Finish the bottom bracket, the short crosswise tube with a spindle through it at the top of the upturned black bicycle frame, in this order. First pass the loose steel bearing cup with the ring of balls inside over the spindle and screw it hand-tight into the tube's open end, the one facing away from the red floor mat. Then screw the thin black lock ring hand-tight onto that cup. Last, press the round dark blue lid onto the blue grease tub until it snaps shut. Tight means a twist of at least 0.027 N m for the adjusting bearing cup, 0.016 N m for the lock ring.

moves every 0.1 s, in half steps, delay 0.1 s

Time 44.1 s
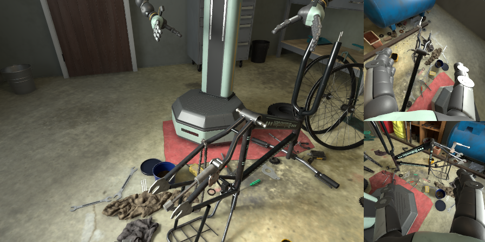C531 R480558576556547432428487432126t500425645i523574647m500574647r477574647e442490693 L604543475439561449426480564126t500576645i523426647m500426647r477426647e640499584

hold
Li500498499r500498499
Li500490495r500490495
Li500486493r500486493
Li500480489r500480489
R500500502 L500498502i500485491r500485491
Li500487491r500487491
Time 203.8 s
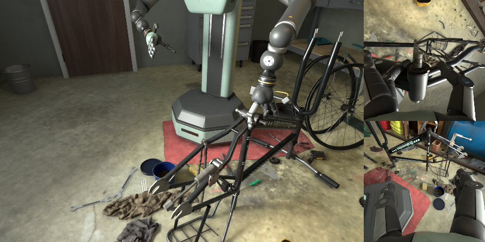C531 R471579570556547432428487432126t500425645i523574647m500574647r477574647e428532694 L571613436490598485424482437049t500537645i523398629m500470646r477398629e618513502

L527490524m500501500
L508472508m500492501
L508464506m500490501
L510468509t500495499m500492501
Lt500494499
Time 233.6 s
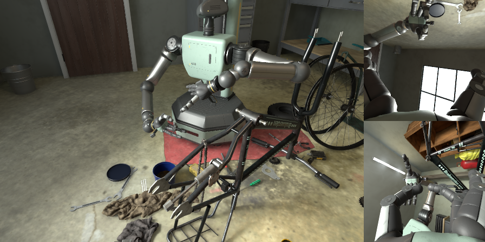C531 R485654505568451445554584493043t500472642i523594636m500533645r477594636e433655623 L499621500418554520480505402126t500602625i523399629m500399629r477398629e632588506

Rt500432488i500509493m500561490r500509493
Rt500456481m500533486r500505496
Rt500477485i500502498m500517488
Rt500488491
Rt500497498i500499500m500502498r500499500
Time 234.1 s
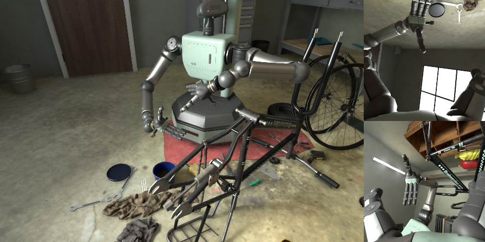C531 R485654505568451445554584493126t500401628i523602629m500600630r477602629e433655623 L499621500418554520480505402126t500602625i523399629m500399629r477398629e632588506

R488508501504504504500t500504504i500495503m500493504r500495503
R470520500512506509500t500508508i500491505m500489507r500491505
R448536497519510515500t500510508i500489506m500494503r500489506
R432548496527514522500t500506504i500494503m500495503r500494503
R424554495531516524500t500505504i500495504m500496503r500496503
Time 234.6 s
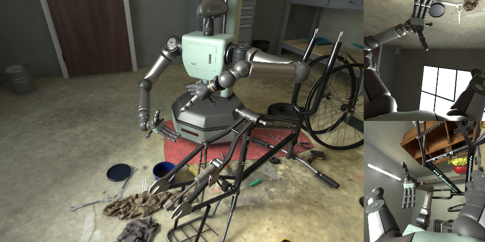C531 R475661504568467435544590501126t500408634i523591635m500591635r477591635e426651627 L499621500418554520480505402126t500602625i523399629m500399629r477398629e632588506

R418558495533516526500t500502501i500500501m500499500r500501499
R418560493533518526500t500505503i500498501m500498501r500499500
R418558493533518526500t500501501i500497502m500499501r500497502
R420558493533518526500t500504502i500496502m500498501
R418558493533518526500t500508504i500494503m500496502r500495503
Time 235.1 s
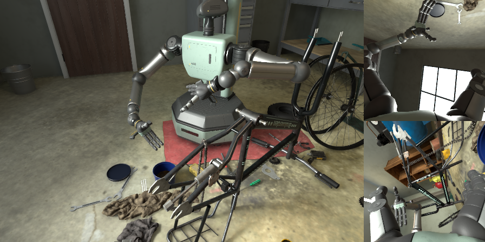C531 R455677502561501421526594521126t500411636i523589637m500588637r477590636e418643632 L499621500418554520480505402126t500602625i523399629m500399629r477398629e632588506

R420558493533516526500t500499499i500501500m500501500r500499501
R420558491533516526500i500501500m500501500
R420558491535518526500t500495498i500502499
R422558491533518524500
R420558491533518526500
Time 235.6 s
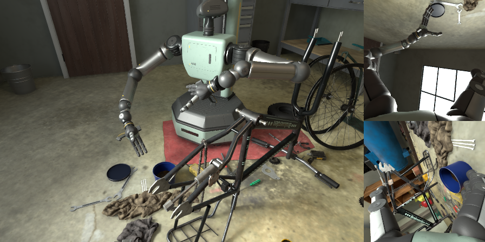C531 R430696499541542419508587549126t500410636i523588638m500588638r477588638e412634628 L499621500418554520480505402126t500602625i523399629m500399629r477398629e632588506

R422558491533518526500
R424558489533518526500
R424560489533518526500
R424556489533516526500
R428554492531516524500
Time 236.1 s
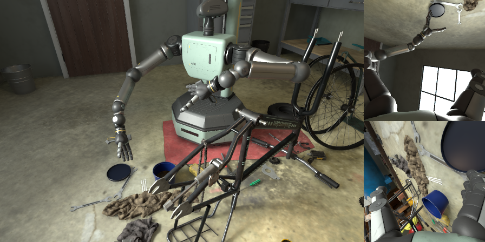C531 R408714497515572432499569573126t500410636i523588638m500588638r477588638e414629613 L499621500418554520480505402126t500602625i523399629m500399629r477398629e632588506

R444542493525514520500
R462530494517510513500
R478514497510506509500
hold
R500500500
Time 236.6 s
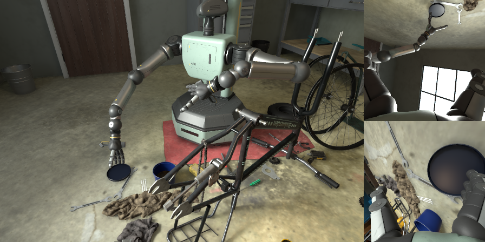C531 R399721495501582442498558582126t500410636i523588638m500588638r477588638e419628601 L499621500418554520480505402126t500602625i523399629m500399629r477398629e632588506

hold
hold
R500506502
R500516504
R500524504
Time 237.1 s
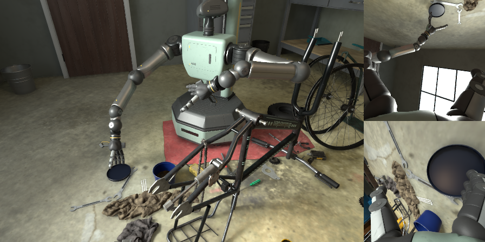C531 R398723496501582443498557582126t500410636i523588638m500588638r477588638e420629600 L499621500418554520480505402126t500602625i523399629m500399629r477398629e632588506

R500526502
R500524502
R500522504
R502516502
R500506502500500500500
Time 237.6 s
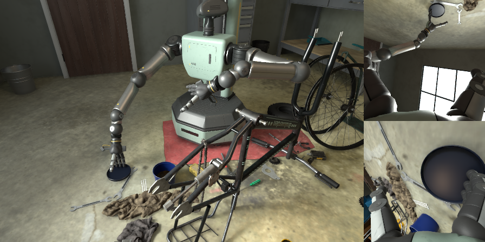C531 R398729496501582443498557582126t500410636i523588638m500588638r477588638e424631597 L499621500418554520480505402126t500602625i523399629m500399629r477398629e632588506

hold
hold
R495504514500500500500
R490504527502500500500
R488504535
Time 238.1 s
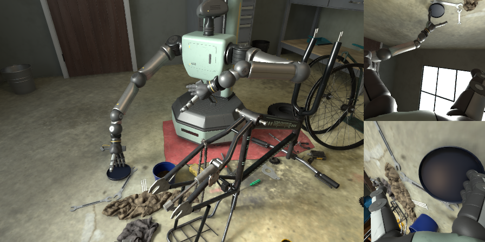C531 R397730499502583444498556583126t500410636i523588638m500587638r477587638e423631599 L499621500418554520480505402126t500602625i523399629m500399629r477398629e632588506

R486504535502500502500
R486502535
R490502533502498500500
R492502536504500500500
R494502536504500500500r500502499
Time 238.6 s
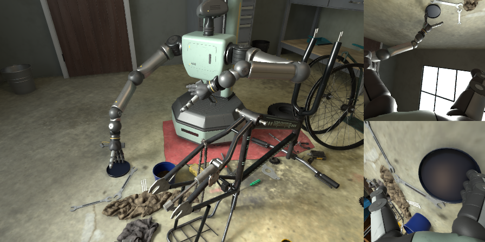C531 R394731508501585447498553585126t500410636i523588638m500587638r477587638e418631607 L499621500418554520479505402126t500602625i523399629m500399629r477398629e632588506

R498504540504500500500
R501504544506500500500
R507506547508500500500
R513506545510500499500
R515506545510500499500
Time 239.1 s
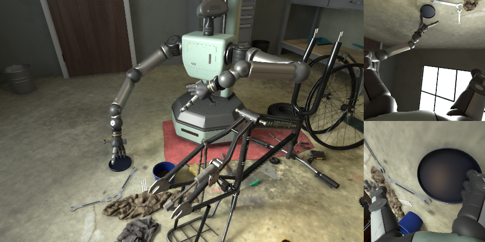C531 R395732520501588453498547588126t500410636i523588638m500587638r477588638e413629616 L499621500418554520479505402126t500602625i523399629m500399629r477398629e632588506

R513506545508498500500
R513504545508498500500r500499500
R513504543510500501500
R514504539508500500500
R510504535506500500500
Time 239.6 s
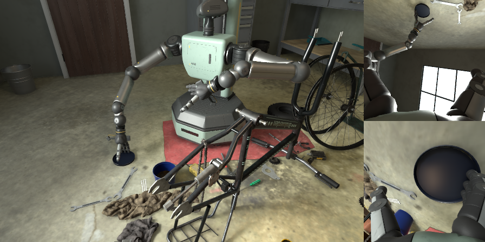C531 R399734532501592461497539592126t500410636i523588638m500587638r477587638e410628623 L499621500418554520480505402126t500602625i523399629m500399629r477398629e632588506

R507502520
R502500506502500500500
hold
hold
hold
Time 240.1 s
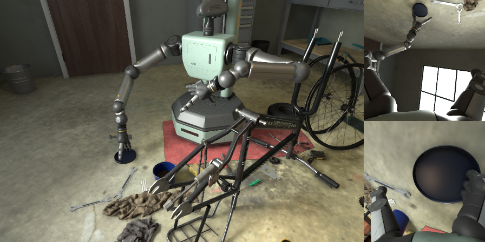C531 R400735534501593463497537593126t500410636i523588638m500588638r477587638e409628625 L499621500418554520480505402126t500602625i523399629m500399629r477398629e632588506

hold
hold
R498496498
hold
R500498500
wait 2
R500488498512500499500
R500480498524500499500
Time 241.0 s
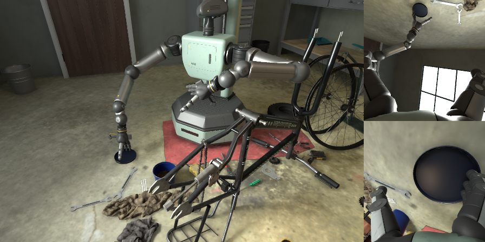C531 R399734534501594466497534594126t500410636i523588638m500588638r477587638e409627623 L499621500418554520480505402126t500602625i523399629m500399629r477398629e632588506

R500490506530500502500
R501512520534500502500
R500522528534500500500
R500524526532500500500
R501524518522500501500
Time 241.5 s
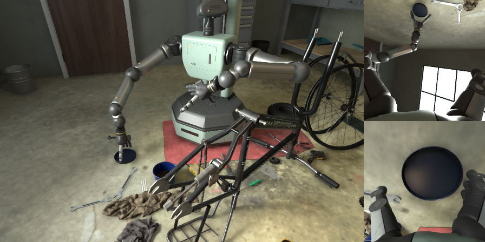C531 R399737540501600495497505600126t500410636i523588638m500588638r477587638e416626604 L499621500418554520480505402126t500602625i523399629m500399629r477398629e632588506

R501522510512500501500
R500522506
R500520502
R502512500
hold
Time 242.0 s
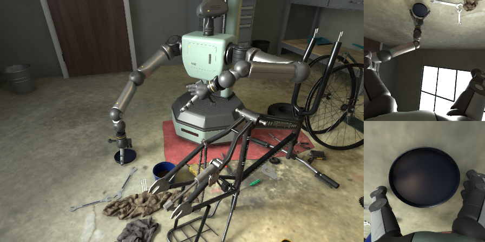C531 R399742541500600500497500600126t500410636i523588638m500588638r477587638e422629598 L499621500418554520480505402126t500602625i523399629m500399629r477398629e632588506

hold
hold
R500502502t500504503i500498502m500497503r500498502
R498504504t500504502i500501500m500499500r500501500
Rt500509505i500497502m500496502r500497502
Rt500504503m500497502
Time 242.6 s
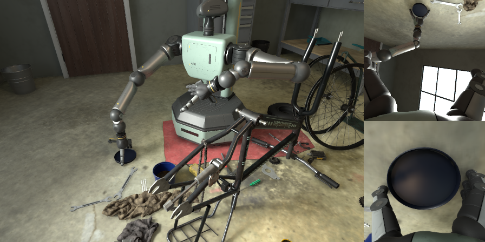C531 R399743541500600500497500600126t500414639i523587638m500585639r477587638e422629598 L499621500418554520480505402126t500602625i523399629m500399629r477398629e632588506

Rt500506504i500494504m500494504r500494504
Rt500508505i500492505m500491505r500492505
Rt500511505i500489507m500489506r500490507
Rt500513504i500488505m500489504r500489505
Rt500500499i500488503m500502499r500488503
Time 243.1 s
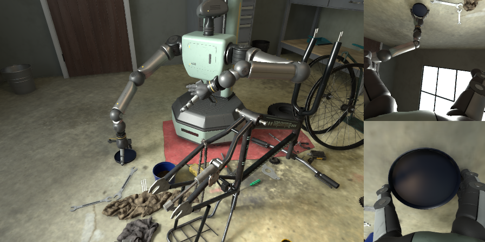C531 R399743541500600500497500600126t500419642i523580644m500580643r477580644e422629598 L499621500418554520480505402126t500602625i523399629m500399629r477398629e632588506

Rt500504502i500498501m500497501r500497501
Rt500512505i500497501m500493503r500497501
R502502498t500520508i500495503m500489505r500495503
Ri500493503r500493503
Ri500492503r500492503
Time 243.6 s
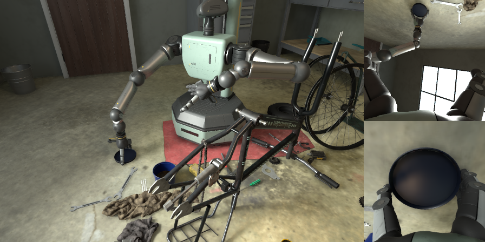C531 R399742541500600500497500600126t500422643i523578644m500580643r477577645e422629598 L499621500418554520480505402126t500602625i523399629m500399629r477398629e632588506

Ri500491503m500487505r500491503
Rm500486505
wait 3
R502496502
R502488502
R502482500
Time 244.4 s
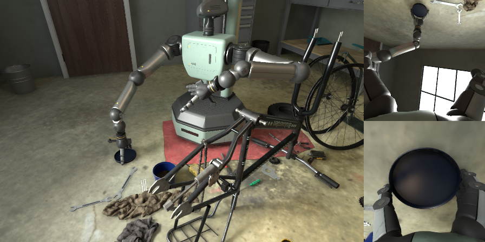C531 R399742541500600500497500600126t500421643i523576645m500579644r477576645e421629599 L499622500418554520480505402126t500602625i523399629m500399629r477398629e632588506

R500476500
R500468500t500518506i500493503r500494502
R500460500
R500458500
R500466500
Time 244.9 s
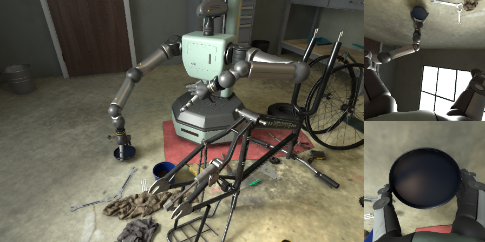C531 R399733541500600500497500600126t500422643i523577645m500579643r477576645e416624603 L499621500418554520479505402126t500602625i523399629m500399629r477398629e632588506

R500480500
R500492500
hold
Rm500486505r500494503
hold
hold
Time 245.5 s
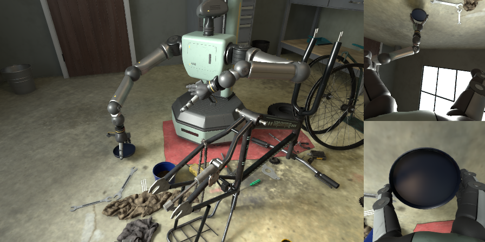C531 R399731541500600500497500600126t500422643i523577645m500579643r477576645e415623604 L499621500418554520480505402126t500602625i523399629m500399629r477398629e632588506

hold
R502500502
hold
Rm500485506
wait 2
R506474498 Lt500497503i500504503m500504503r500504502
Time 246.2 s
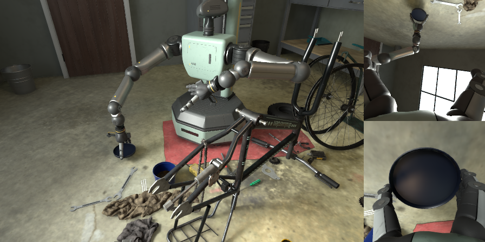C531 R399731541500600500497500600126t500422643i523577645m500580644r477576645e415623604 L499621500418554520480505402126t500602625i523399629m500399629r477398629e632588506

R514448495498500500500 Lt500494507i500508505m500508505r500508505
R525422489492498494500 Lt500490509i500511507m500511507r500511506
R537414488487494487500 Lt500497503i500500499m500500499r500499499
R541418484477490481500 Lt500491506i500505503m500505503r500504502
R545434483471488474500 Lt500497502i500500499m500500499r500501500
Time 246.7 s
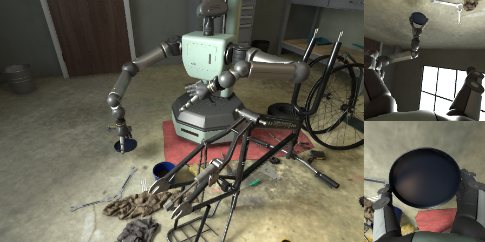C531 R406714539506600492494508599126t500422643i523577645m500580644r477576645e407616615 L499621500418554520479505402126t500596632i523406634m500406634r477405633e632588506

R543442481468488472500 Lt500495504i500505503m500505503r500504502
R543448481468486470500 Li500504503m500504503r500504503
R543450481468486470500m500484506r500495502 Lt500493504i500504502m500505503
R543450481468486472500 Lt500480510i500511506m500512506r500511506
R543450481466486472500 Lt500498501i500501500m500501500r500502501
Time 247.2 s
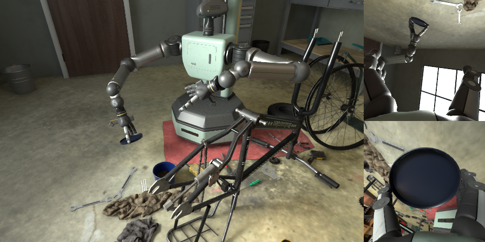C531 R418699533533588467488538592126t500422643i523577645m500579644r477577645e403616629 L499621500418554520479505402126t500588636i523412637m500412637r477410637e632588506

R541452480468486472500 Lt500505498i500498500m500497499
R541454480468488472500
R543454481468488472500 Li500498499
R541454480468486472500
R541452478468486472500
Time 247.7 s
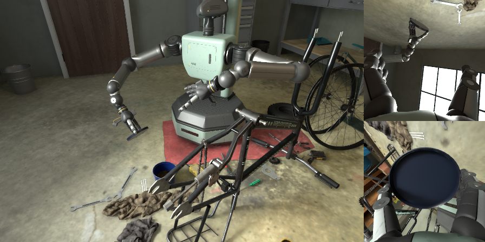C531 R431685527558564450492567574126t500422643i523577645m500579644r477577645e403619636 L499621500418554520479505402126t500590637i523412638m500411637r477412638e632588506

R543452479468486472500
R545454479468486472500i500493503m500483506
R543454479468488472500
R543454479468488472500
R545454479468488472500
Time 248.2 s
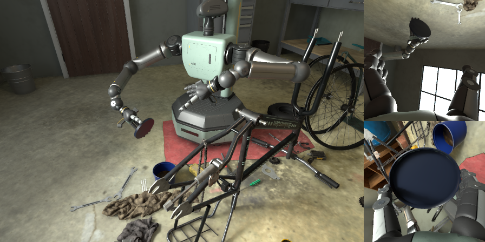C531 R443672521578529444504586551126t500422643i523577645m500579644r477577645e406626634 L499621500418554520480505402126t500590636i523412637m500411637r477412638e632588506

R545454479468486472500
R543454479467486474500
R543454477467488474500 L498500502
R545454477468488472500 L488506503
R547454477468486472500 L478516507
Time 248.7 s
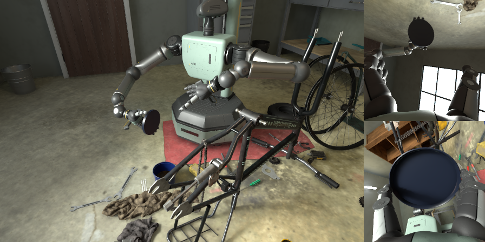C531 R455658515587492451522594524126t500422643i523577645m500579644r477577645e413634624 L499622500418554520480505402126t500590636i523412637m500411637r477412638e631588505

R547452477470486472500 L471520508
R545452477469488474500m500482506r500496501 L469520508
R545454477467488474500 L467520510
R545456477469488474500 L467522510
R541460478473490476500 L467522510
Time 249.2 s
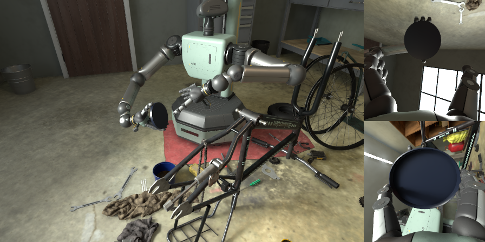C531 R468645509586458470544590501126t500422643i523577645m500579644r477576645e423639608 L490627503418554520479505402126t500590636i523412637m500411637r477412638e623591501

R531468484479492481500 L469520508
R516482493 L471516508
R504494500496498498500 L478514507
R498498502 L486508505
L496502502
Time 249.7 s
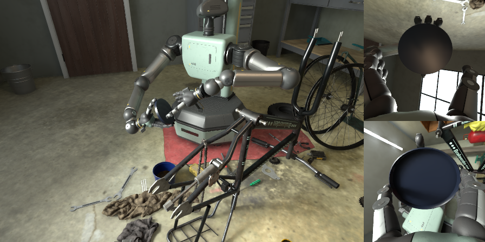C531 R473640507582446481554584492126t500421643i523577645m500579644r477576645e428640601 L483633504418554520479505402126t500590636i523412637m500411637r477412638e617593498

hold
hold
L488510503
L478520507e477504491
L474524506
